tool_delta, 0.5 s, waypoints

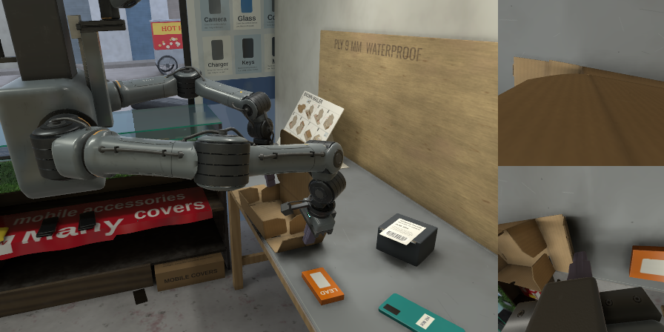R 147 579 889, -13 93 35, 32 37 -87, 0. L 60 560 1223, 16 99 5, 34 0 -94, 0. Base. Camera 637, -1 37 93, 100 3 0

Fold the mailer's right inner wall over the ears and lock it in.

R497483515516501500540 L493500510500499500501 B500500500
